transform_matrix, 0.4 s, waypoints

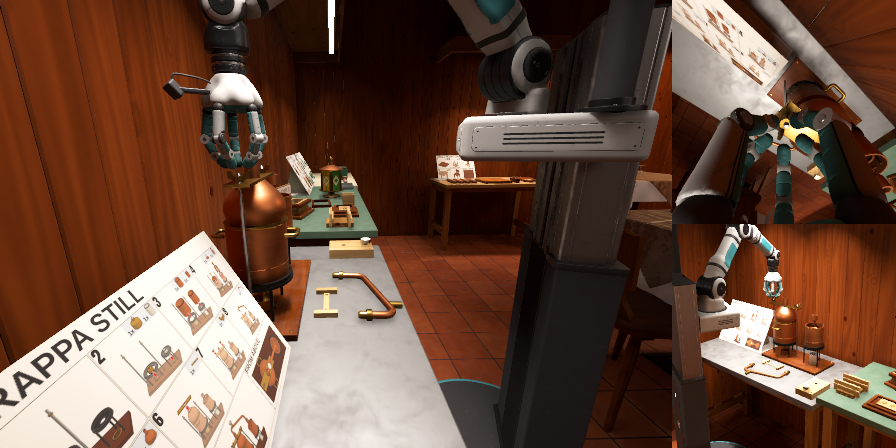R 566 346 391, 0 0 -100, 11 -99 0, 30, tips 0 -23 147, 23 -7 146, 13 19 147, -14 18 147, -21 -7 146. Base. Camera 189 844 425, 33 -91 -26, -94 -34 -2
matrix: 0.994 0.110 -0.001 0.566 0.110 -0.994 0.000 0.346 -0.001 0.000 -1.000 0.391; gripper: 0.030; thumb: 0.000 -0.023 0.147; index: 0.023 -0.007 0.146; middle: 0.013 0.019 0.147; ring: -0.014 0.018 0.147; little: -0.021 -0.007 0.146
base: 0.000 0.000 0.000

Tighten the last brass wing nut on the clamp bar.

matrix: 0.589 0.808 -0.001 0.568 0.808 -0.589 -0.001 0.344 -0.002 0.000 -1.000 0.392; gripper: 0.029; thumb: 0.000 -0.023 0.146; index: 0.021 -0.007 0.146; middle: 0.014 0.019 0.147; ring: -0.013 0.019 0.146; little: -0.020 -0.007 0.147
